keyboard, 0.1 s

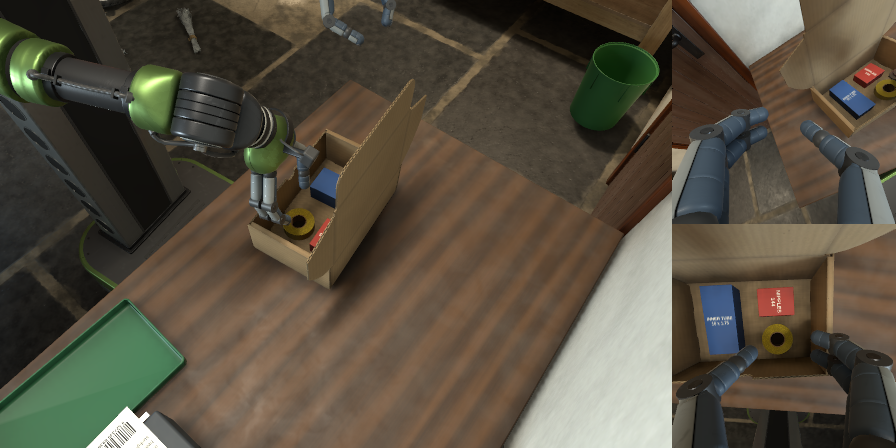R -67 638 432, 21 96 -16, -48 -4 -88, 58, tips 0 -38 145, 12 37 147, -12 37 147. L 59 504 674, 55 63 -54, -83 41 -38, 35, tips 0 27 145, 12 -25 147, -12 -26 147. Base. Camera 745, 0 86 52, 100 -1 0

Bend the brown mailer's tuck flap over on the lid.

R> a5 r4 s9 k1 q4 l2 x5 thumb 0 1 0 L> d1 r4 s7 i1 e1 l1
